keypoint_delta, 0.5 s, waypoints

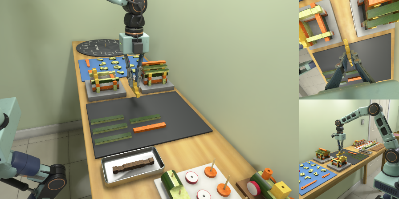R -44 353 700, 1 100 -1, 93 0 36, 14. Base. Camera 448, 3 53 85, 100 -5 0

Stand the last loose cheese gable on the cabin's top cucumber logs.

R424470568503499502495500499 B500500500
